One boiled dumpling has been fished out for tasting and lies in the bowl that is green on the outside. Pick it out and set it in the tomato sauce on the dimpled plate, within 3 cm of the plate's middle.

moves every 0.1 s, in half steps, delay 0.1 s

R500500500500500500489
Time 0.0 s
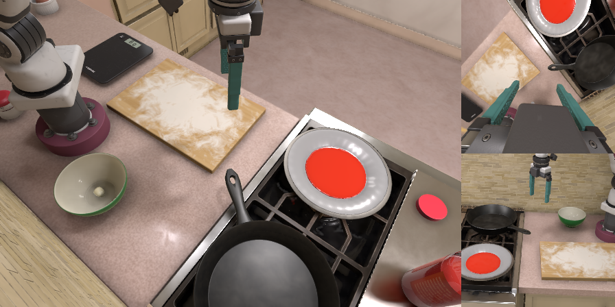C556 R505588341500600500515500401080

R489504498500502500500
R472510493500506500481
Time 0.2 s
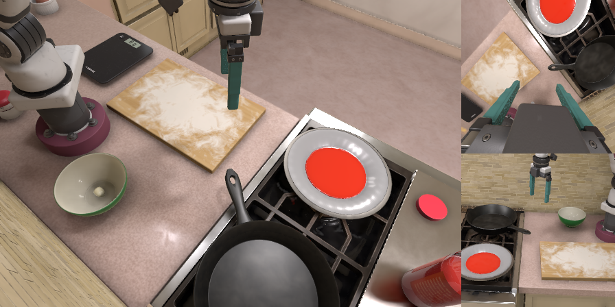C556 R504588341500600500514500401069

R450518485501514502500
R425526476501520502490
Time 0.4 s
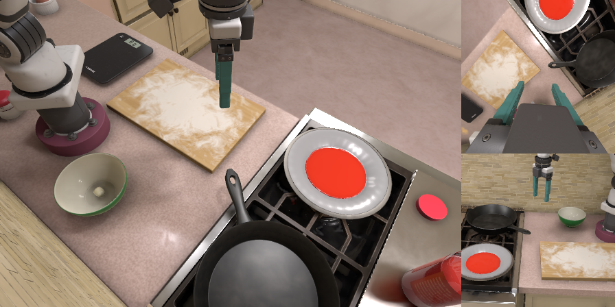C556 R499590340500600500509500400059

R409532474501526502500
R403536474501528504489
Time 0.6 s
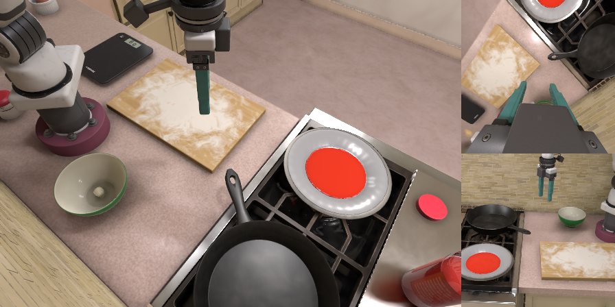C556 R489593337500600501500501400049

R400538473501530504500
R402540472501530504500
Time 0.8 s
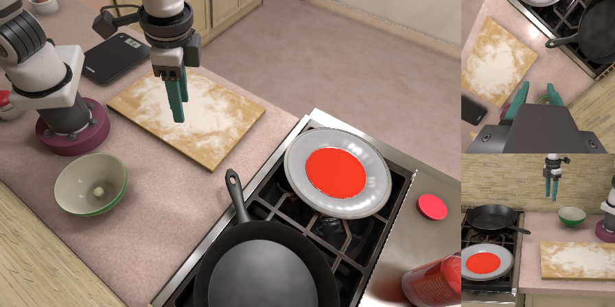C556 R479598334500600502489502401038

R402544472502530506500
R402546472500530506500
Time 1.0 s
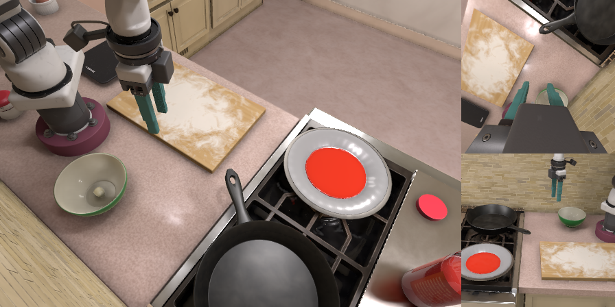C556 R468602331499600503478503403038

R405548473500530504500
R407550473500528504500
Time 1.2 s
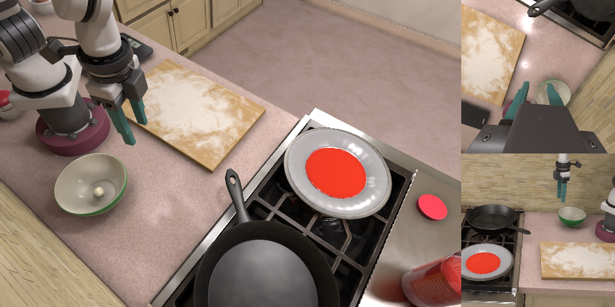C556 R458608328499600504467503406038

R409554474500528506500
R412560475502530506500
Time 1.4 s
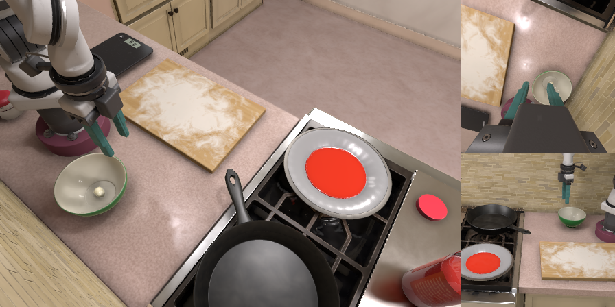C556 R448614326498600504457503410038

R421568478501530504500
R431574481500526504500
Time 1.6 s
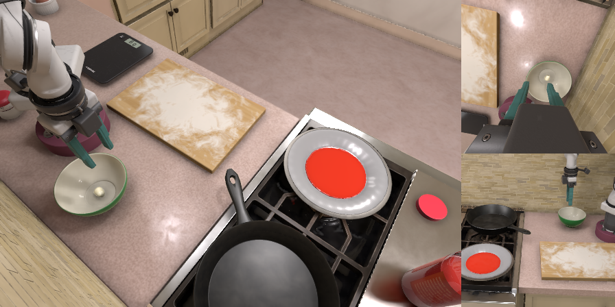C556 R439621323498600506447504415038

R450568486500520504500
R474554493500514504500
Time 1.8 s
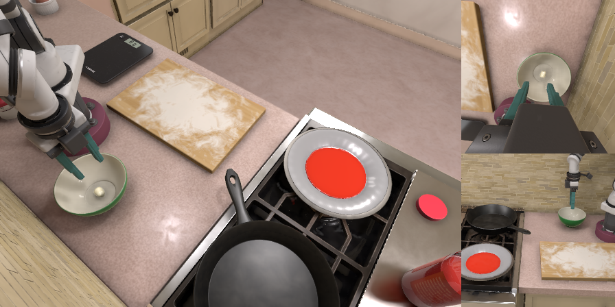C556 R434629322498600507441504420038

R490534497497508503500
R496514500
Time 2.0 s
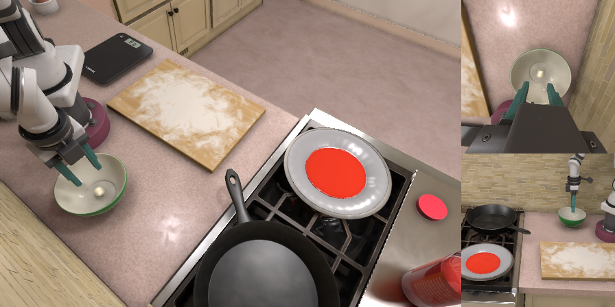C556 R432633322497600506438503422038

hold
R499500498500500500500
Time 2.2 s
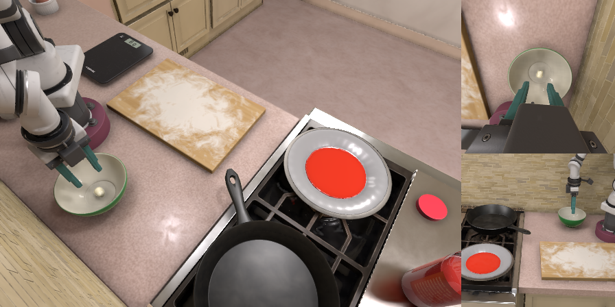C556 R432633322496600506438502422038

hold
R500500500500500500503
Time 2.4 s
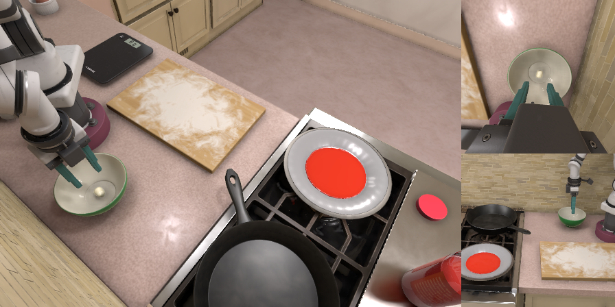C556 R432633321497600506438502422038

R500508500
R501524497
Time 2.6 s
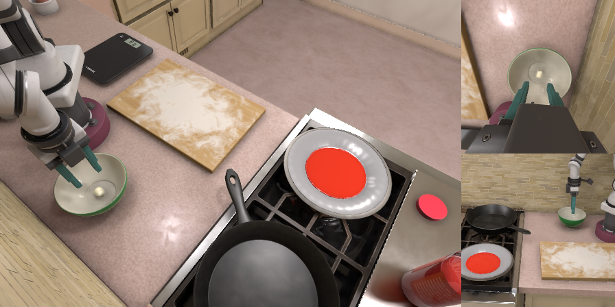C556 R432634321496600506438502422040

R500542496
R500556494
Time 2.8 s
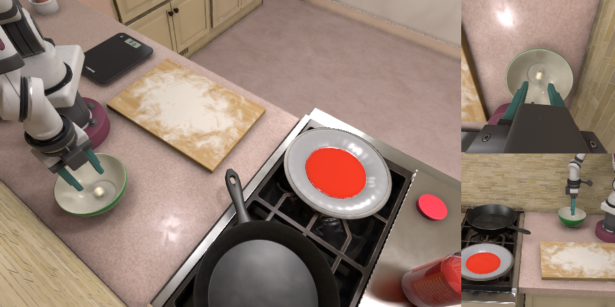C556 R432638321496600506438502422041

R499556496
R499546498
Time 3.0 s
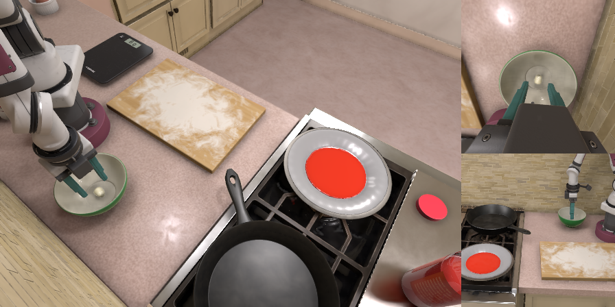C556 R432645320496600506438503422041

R500534500
R500526500
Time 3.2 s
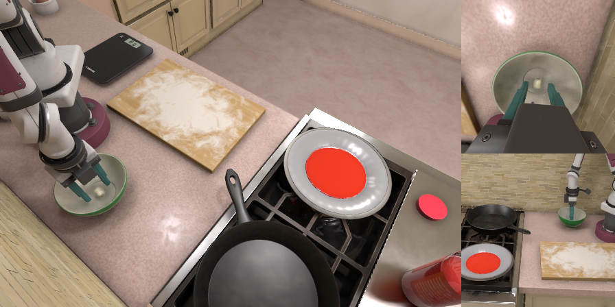C556 R432649320496600506438503422041

R500516500
hold
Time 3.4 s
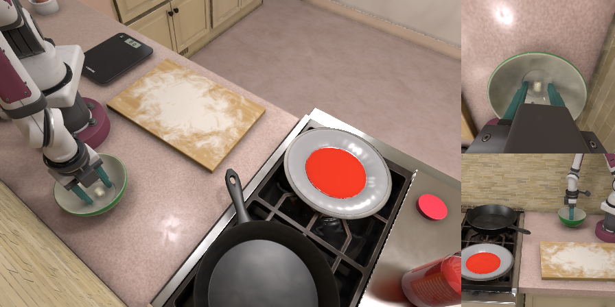C556 R432651320496600506438502422041

hold
R500500500500500500479
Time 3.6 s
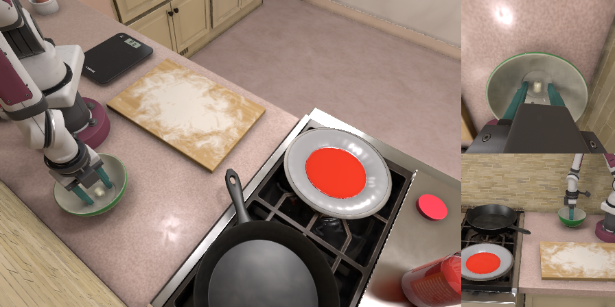C556 R432651320496600506438502422041

R501500502
R501500504
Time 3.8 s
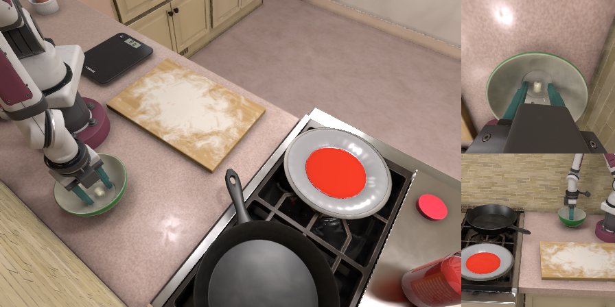C556 R432651321496600506438502422039

hold
hold
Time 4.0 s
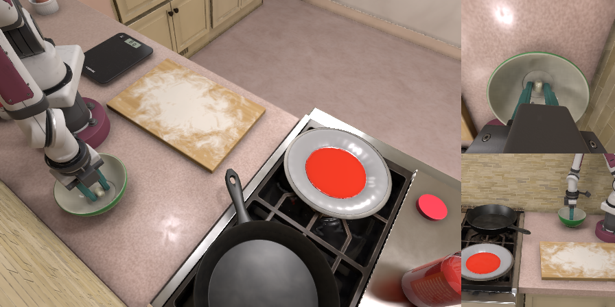C556 R432651321496600506438502422020

R500500500500500500497
hold
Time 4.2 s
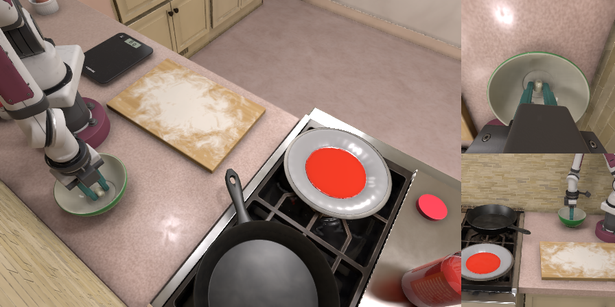C556 R432651321496600506438502422019

hold
hold
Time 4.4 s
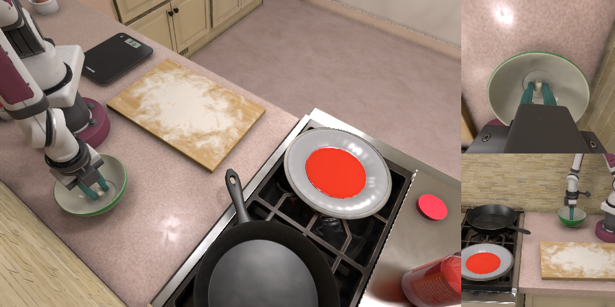C556 R432651321496600506438502422018

R500486500
R500470500
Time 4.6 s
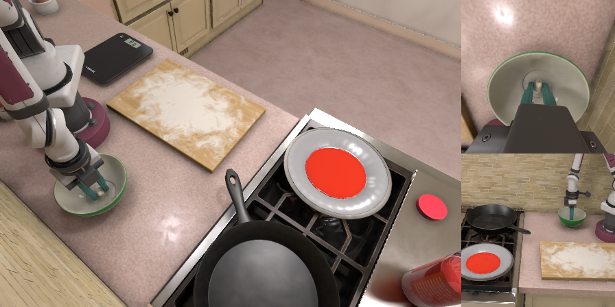C556 R432650321496600506438502422018

R502452499
R504434500500500500503
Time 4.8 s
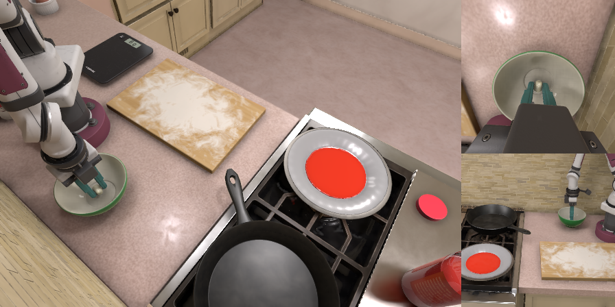C556 R432645321497600506438502422018

R520420503
R543416506
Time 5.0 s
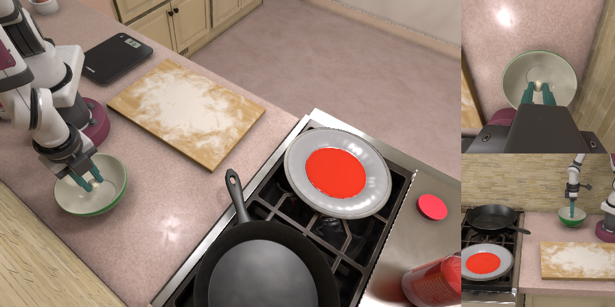C556 R434636321497600505438502422020

R569436508
R594460512500498496500
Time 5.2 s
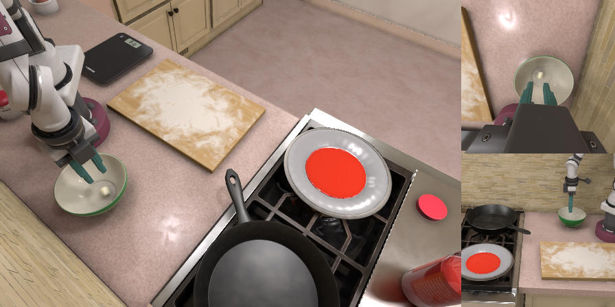C556 R441628322496600505438502422021

R606480514499494492500
R610494515498492488500
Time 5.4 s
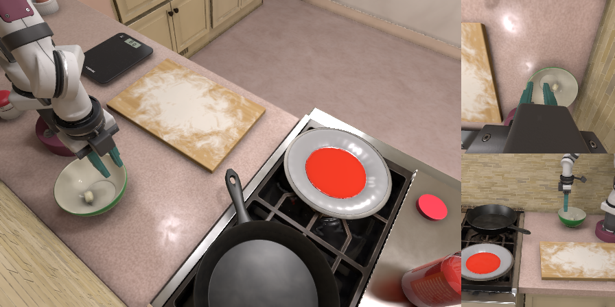C556 R452626323498600504439502421021

R612500514496492484500
R614500513496492482500
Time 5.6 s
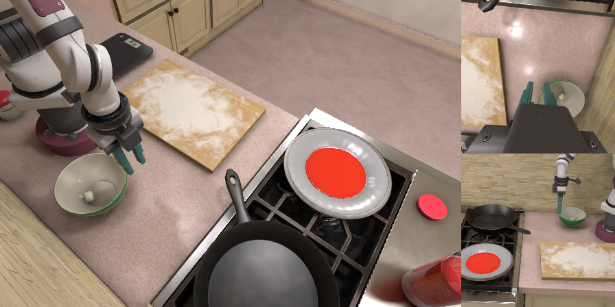C556 R464626325502600502442503419021

R616500513494490483500
R616500513494490483500
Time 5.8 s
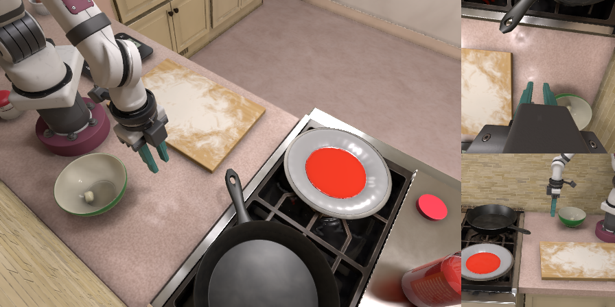C556 R477626326508600500445504417021

R614500513496490482500
R614500513495490481500
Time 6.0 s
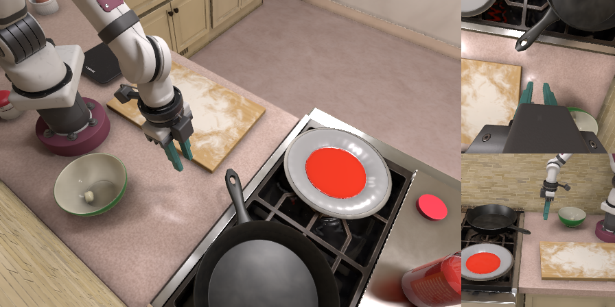C556 R489626327513599498448505415021

R614500513493490481500
R614500513494490483500
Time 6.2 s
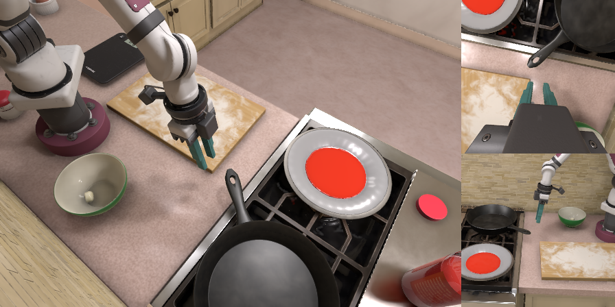C556 R501626328519598496452506413021

R614500515496488482500
R614500515496488482500
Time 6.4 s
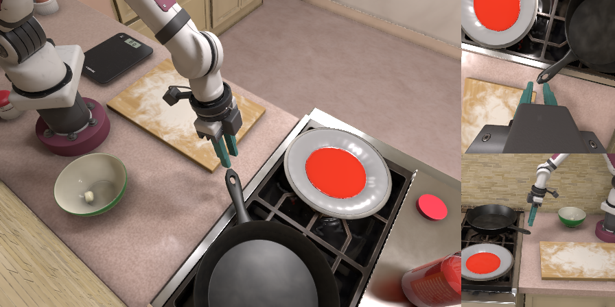C556 R513626330524597495456507411021

R614498513493490481500
R614498513493490481500
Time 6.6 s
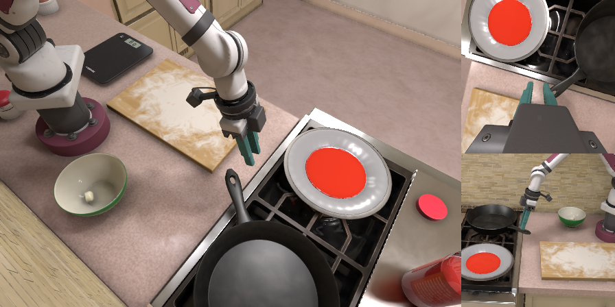C556 R525625331529595494459507409021

R614500515494490483500
R614504515494490483500
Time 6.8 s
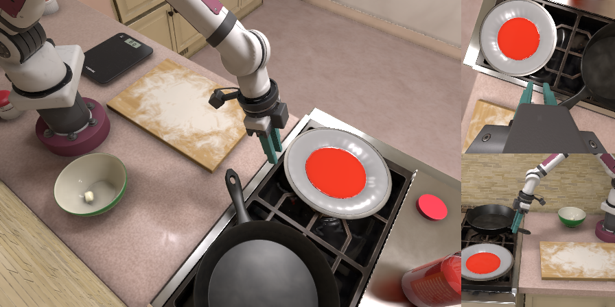C556 R537625333535594493463506407021

R612510514496492484500
R612518514497494486500
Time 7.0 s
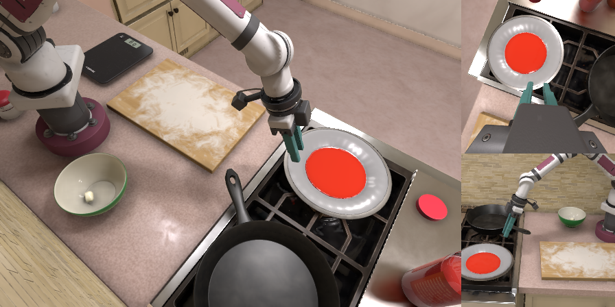C556 R549626334539592492466507406021

R606532514497496491500
R597546513
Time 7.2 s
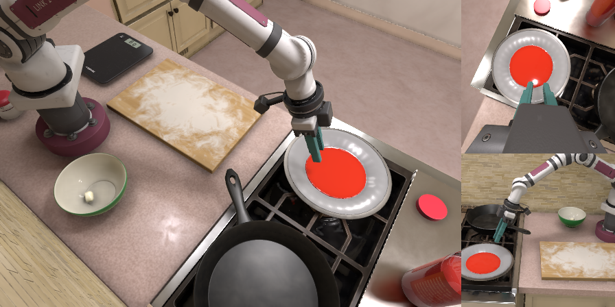C556 R561629335541591492468506406021

R572558510
R549564505
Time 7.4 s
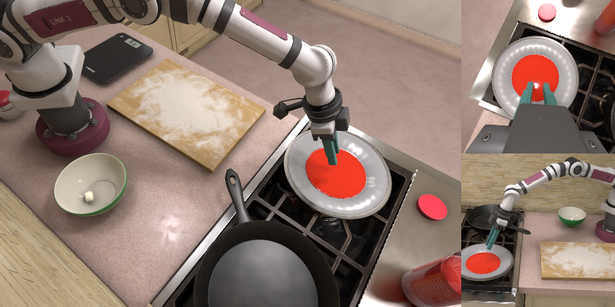C556 R568635336542591492468506406021

R527556503
R511546502
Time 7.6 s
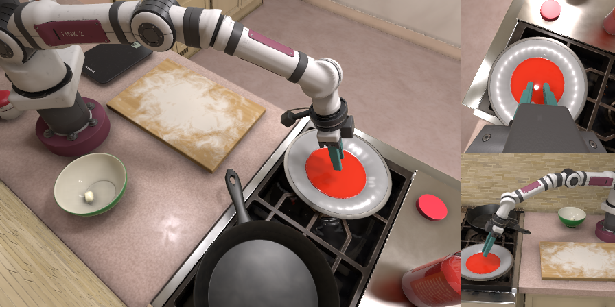C556 R571641337542590492468506406021

R506534500
R504524499
